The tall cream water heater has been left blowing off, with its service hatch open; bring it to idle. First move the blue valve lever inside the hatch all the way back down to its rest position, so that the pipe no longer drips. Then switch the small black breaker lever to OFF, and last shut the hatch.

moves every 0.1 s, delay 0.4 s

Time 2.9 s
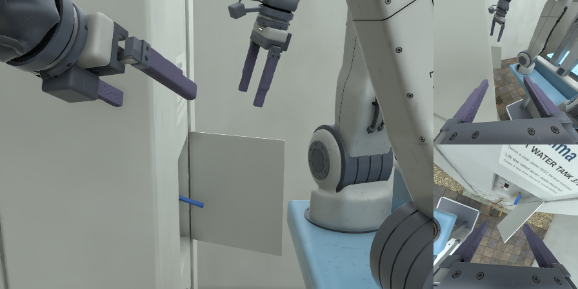C513 R517533502474596513472480594080e558466424 L484515384541543581591486461080e528468344

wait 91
L500499500
L500498500
Re500495501 L500495500e500495500
R500501500e500491501 L500491500e500491500
Re499486502 L500488500e500487500
Re499484502 L500485500e500484500
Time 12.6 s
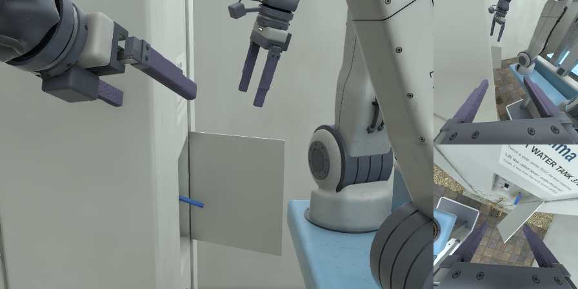C513 R517533502474596513472480594080e558466424 L484514384541543581591486461080e528468344

Re499481503 L500483500e500482500
Re499478503 L500480500e500479500
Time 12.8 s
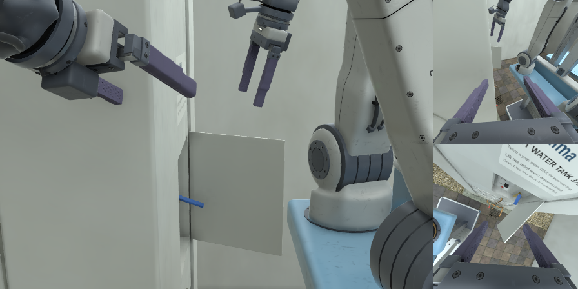C513 R517533502474596513472480594080e558466424 L484514384541543581591486461080e528467344

Re498476505 L500477500e500477500
Re498474506 L500475500e500475500
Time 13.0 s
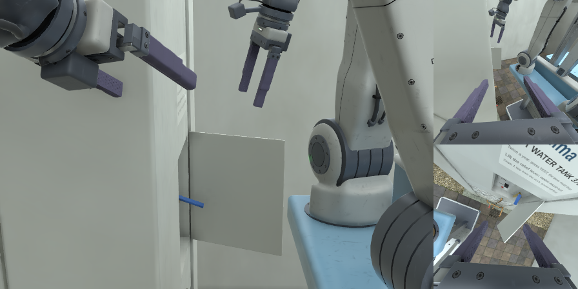C513 R517533502474596513472480594080e558464424 L484511384541543581591486461080e528465344

Re498473507 L500474500e500474500
Re497472508 L500473500e500473500
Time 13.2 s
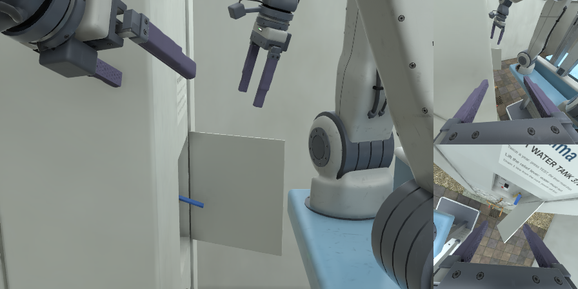C513 R517533502474596513472480594080e558461425 L484508384541543581591486461080e528462344

Re497472509 L500472500e500473500
Re497472510 L500472500e501473500
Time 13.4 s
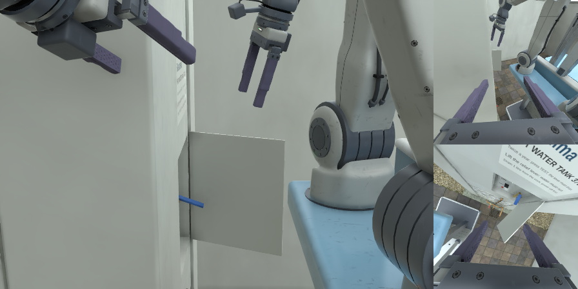C513 R517533502474596513472480594080e557455426 L484503384541543581591486461080e528457344

Re496472511 L500472500e501473500
Re496472512 L501473500e500473500
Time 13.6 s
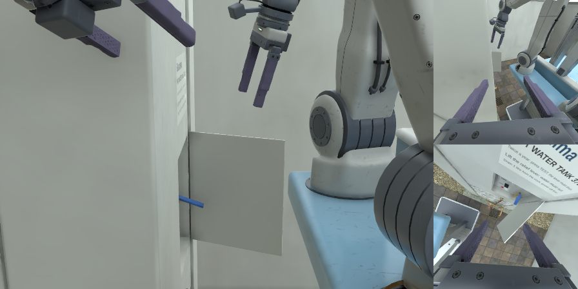C513 R517533502474596513472480594080e557452427 L484500384541543581591486461080e528454344

Re495472513 L501474500e500473500
Re495472514 L500475500e500473500
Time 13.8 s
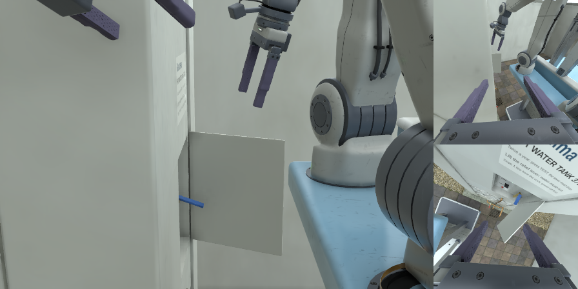C513 R517533502474596513472480594080e556448428 L484495384541543581591486461080e528450344

Re495474514 L500477500e499475500
R500499500e496477513 L500480500e499478500
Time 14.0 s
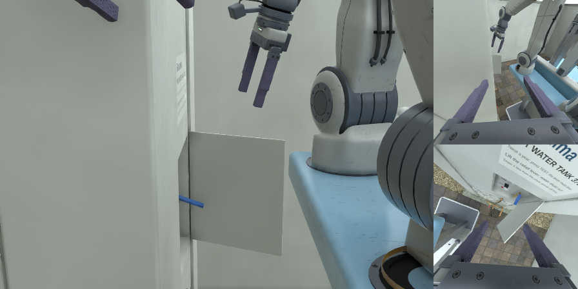C513 R517533502474596513472480594080e555440431 L484489384541543581591486461080e528443344

Re496482511 L500483500e500482500
Re497486509 L500486500e500486500
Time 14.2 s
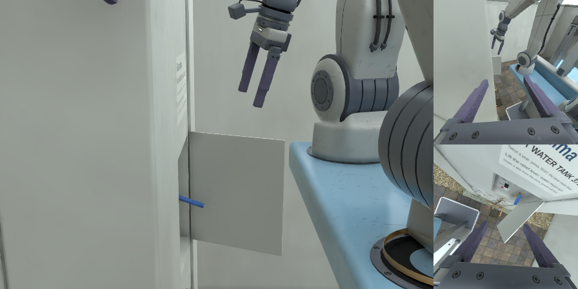C513 R517533502474596513472480594080e555436433 L484485384541543581591486461080e528439344

L500489500e500489500
L500492500e500493500
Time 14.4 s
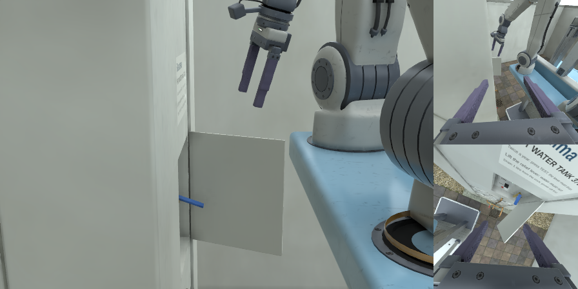C513 R517533502474596513472480594080e554433435 L484482384541543581591486461080e528437344

hold
hold
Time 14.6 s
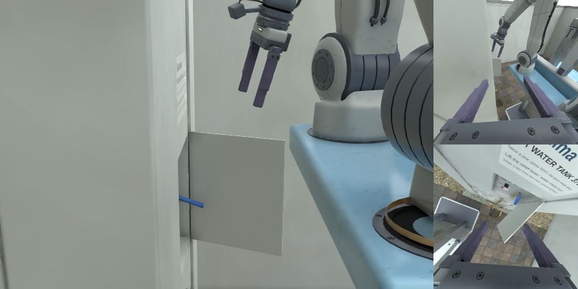C513 R517533502474596513472480594080e553430437 L484479384541543581591486461080e528433344

hold
hold
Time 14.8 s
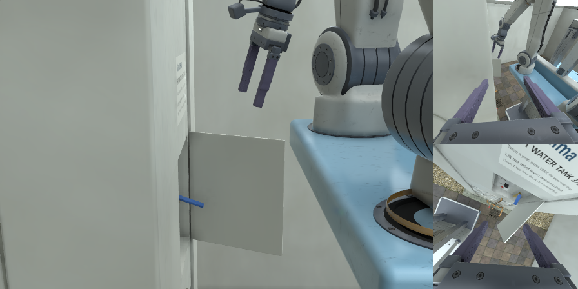C513 R517533502474596513472480594080e553428438 L484478384541543581591486461080e528431344

hold
hold
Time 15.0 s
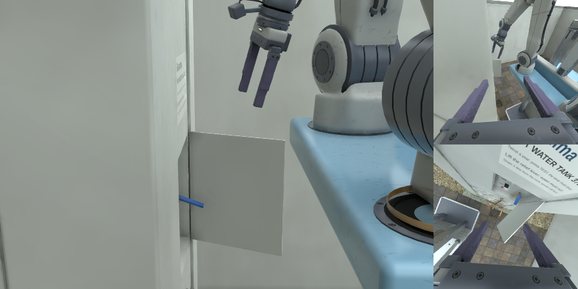C513 R517533502474596513472480594080e553427439 L484477384541543581591486461080e528430344

hold
hold
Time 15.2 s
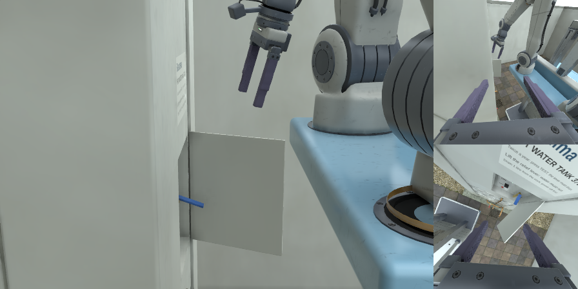C513 R517533502474596513472480594080e553427439 L484477384541543581591486461080e528430344

hold
hold
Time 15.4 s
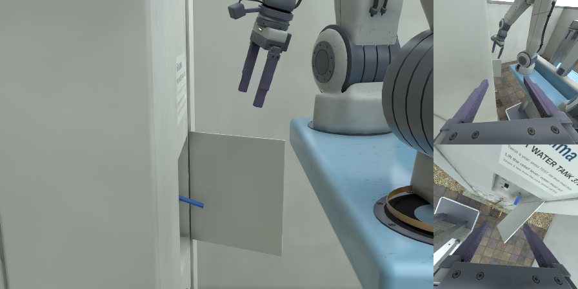C513 R517533502474596513472480594080e553427439 L484477384541543581591486461080e528430344

hold
hold
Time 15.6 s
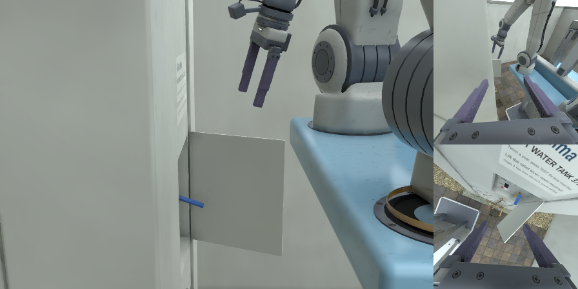C513 R517533502474596513472480594080e553427439 L484477384541543581591486461080e528430344

hold
hold
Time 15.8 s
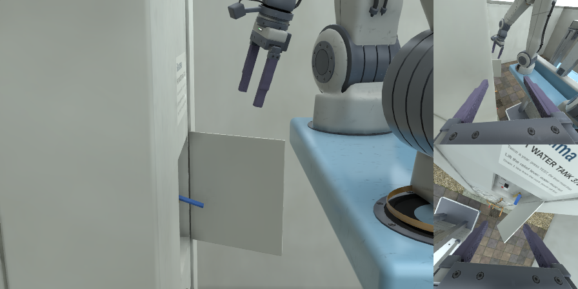C513 R517533502474596513472480594080e553427439 L484477384541543581591486461080e528430344

hold
hold
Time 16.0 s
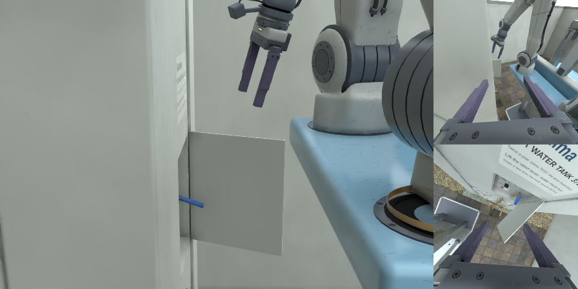C513 R517533502474596513472480594080e553427439 L484477384541543581591486461080e528430344

hold
hold
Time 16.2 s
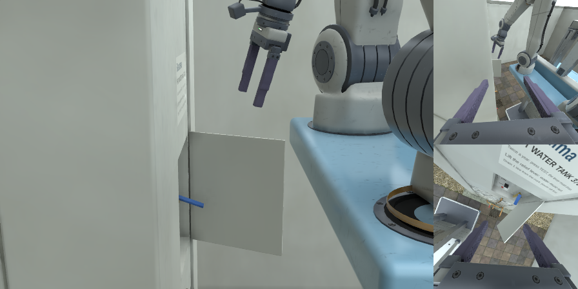C513 R517533502474596513472480594080e553427439 L484477384541543581591486461080e528430344

hold
hold
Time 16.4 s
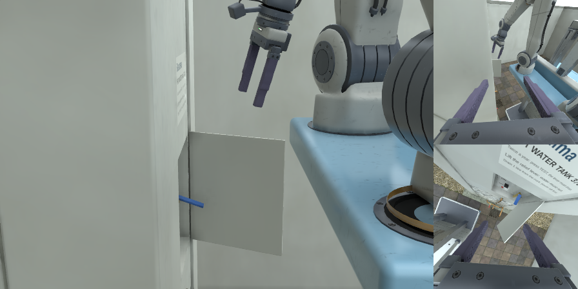C513 R517533502474596513472480594080e553427439 L484477384541543581591486461080e528430344

hold
hold
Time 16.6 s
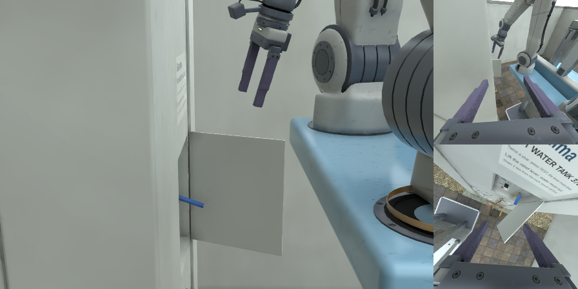C513 R517533502474596513472480594080e553427439 L484477384541543581591486461080e528430344

hold
hold
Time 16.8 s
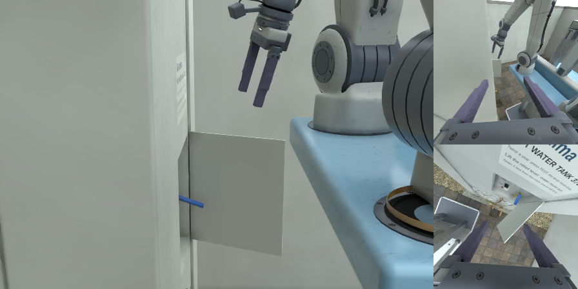C513 R517533502474596513472480594080e553427439 L484477384541543581591486461080e528430344

hold
hold
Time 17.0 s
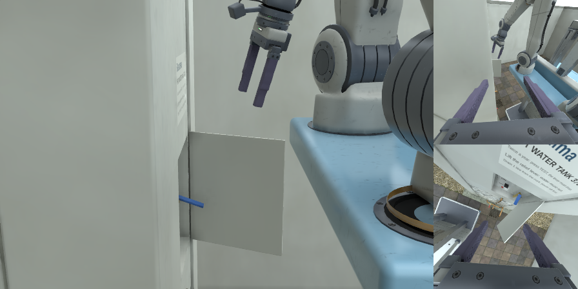C513 R517533502474596513472480594080e553427439 L484477384541543581591486461080e528430344

hold
R495508503501496502460
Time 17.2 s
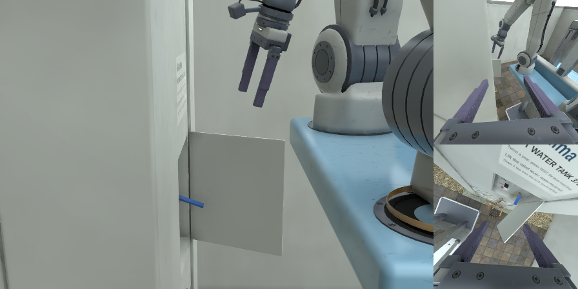C513 R517533502474596513472480594080e553427439 L484477384541543581591486461080e528430344

R490517506502492504460
R485528510504488506460
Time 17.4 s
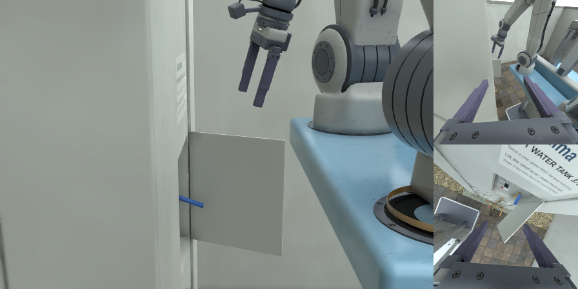C513 R517533502474596513472480594080e553427439 L484477384541543581591486461080e528430344

R483534512505485506460
R483537513506484505464
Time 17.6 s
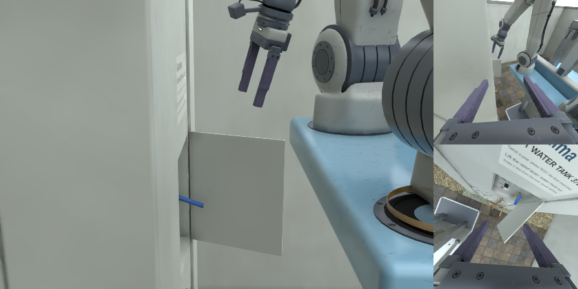C513 R517534502473595513471479593075e553427439 L484477384541543581591486461080e528430344

R482537513507484504500
R483536513508485503500
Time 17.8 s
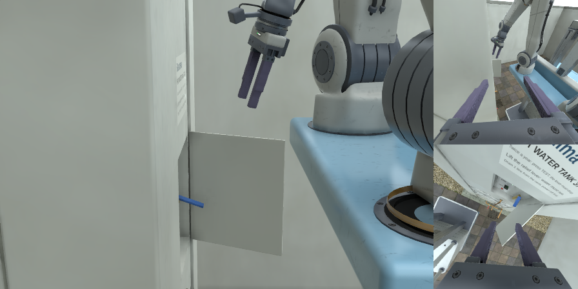C513 R514538503469594513466477591036e551427445 L484477384541543581591486461080e528430344

R483535512508485502500
R485534512508486501500
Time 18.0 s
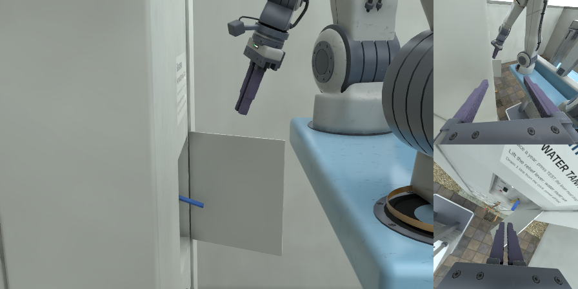C513 R512542505466593512461474588000e549428449 L484477384541543581591486461080e528430344

R485533512508486501500
R486532511509487501500
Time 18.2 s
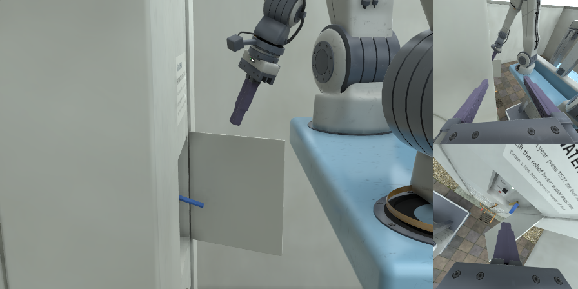C513 R509549507462592513453469583000e547429457 L484477384541543581591486461080e528430344

R486532511510487502500
R487533511512488502500
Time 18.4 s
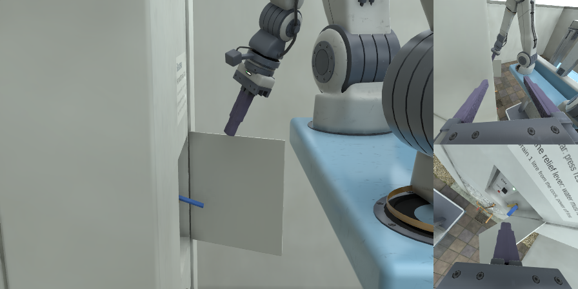C513 R505556510460591513445465576000e542433469 L484477384541543581591486461080e528430344

R488534511514488502500
R488537511517489502500
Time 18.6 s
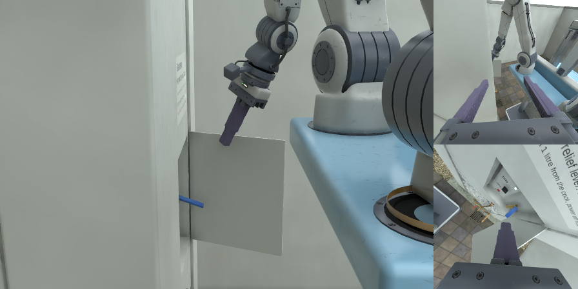C513 R503560511459590514441462571000e541435472 L484477384541543581591486461080e528430344

R489540510519490503500
R491540510520492505500
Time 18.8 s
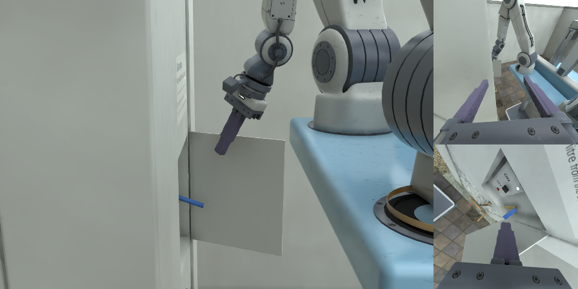C513 R501566513456589516437457565000e538439479 L484477384541543581591486461080e528430344

R493538510521495508500
R495531511521498511500
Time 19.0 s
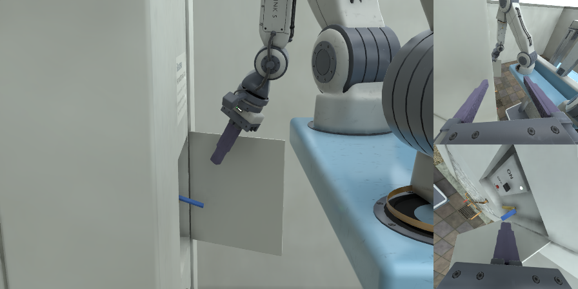C513 R499572514454587519433452557000e535443485 L484477384541543581591486461080e528430344

R496525512520500513500
R497518513518502514500
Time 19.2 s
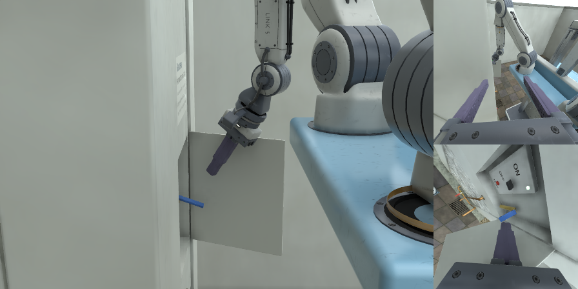C513 R496578516451583525432445548000e531450492 L484477384541543581591486461080e528430344

R498514513516504514500
R499510512513504514500
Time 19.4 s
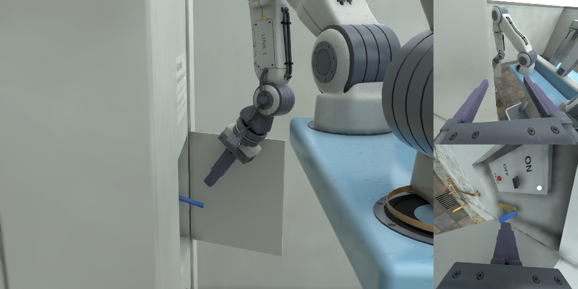C513 R495585517446577533433436539000e528460500 L484477384541543581591486461080e528430344

R499508511511504513500
R500506509509504512500
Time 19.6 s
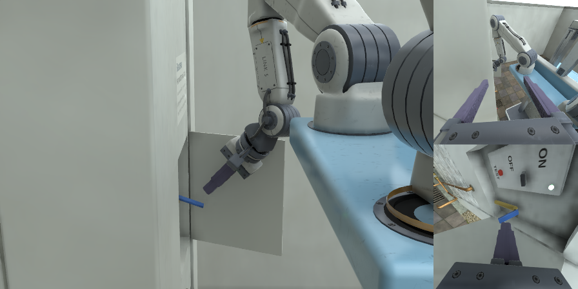C513 R494589519440569542438428531000e526471508 L484477384541543581591486461080e528430344

R501505506508504510500
hold
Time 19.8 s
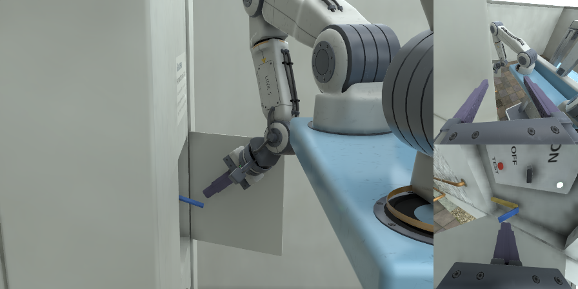C513 R494591522436560549445421526000e526482513 L484477384541543581591486461080e528430344

R501501502
hold
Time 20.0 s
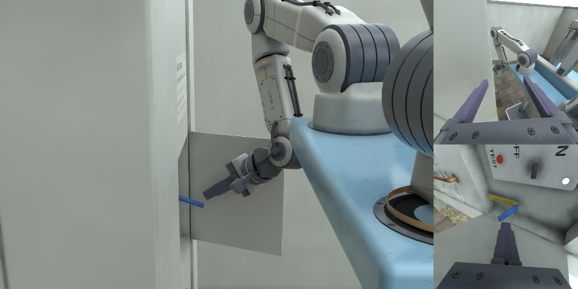C513 R494593523433552553452415522000e528490516 L484477384541543581591486461080e528430344

hold
hold
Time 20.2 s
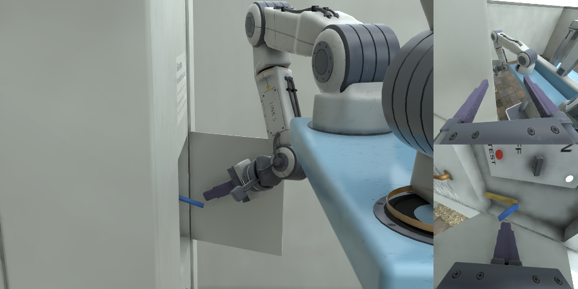C513 R494594524432546557457412519000e528497517 L484477384541543581591486461080e528430344

hold
hold
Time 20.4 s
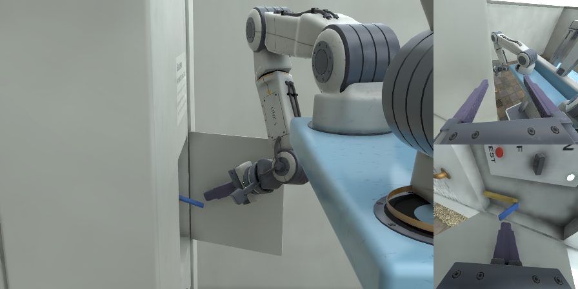C513 R494594525432544558458411518000e529500518 L484477384541543581591486461080e528430344

hold
hold
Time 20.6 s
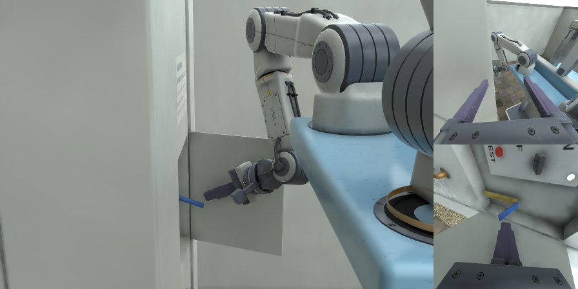C513 R494594525432544558458411518000e529500518 L484477384541543581591486461080e528430344

hold
hold
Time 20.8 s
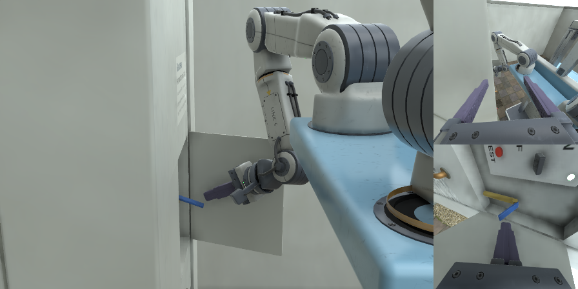C513 R494594525432544558458411518000e529500518 L484477384541543581591486461080e528430344

hold
hold
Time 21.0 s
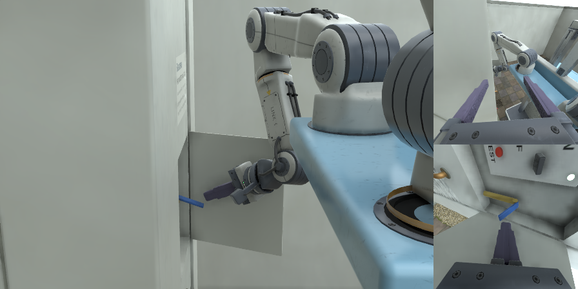C513 R494594525432544558458411518000e529500518 L484477384541543581591486461080e528430344

hold
hold
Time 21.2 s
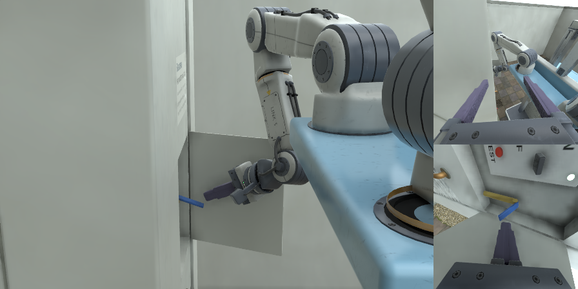C513 R494594525432544558458411518000e529500518 L484477384541543581591486461080e528430344

hold
hold
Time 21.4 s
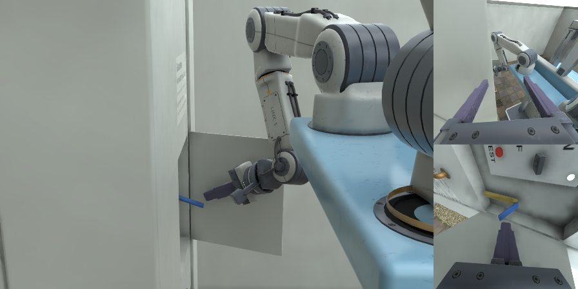C513 R494594525432544558458411518000e529500518 L484477384541543581591486461080e528430344

hold
hold
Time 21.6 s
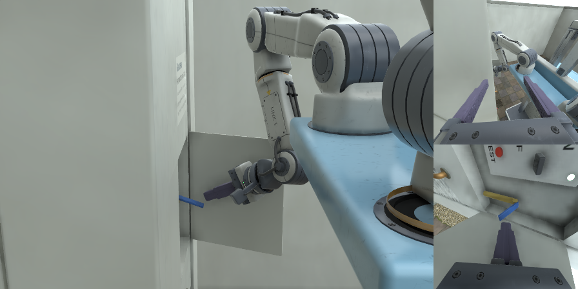C513 R494594525432544558458411518000e529500518 L484477384541543581591486461080e528430344

hold
R497509500499499499500
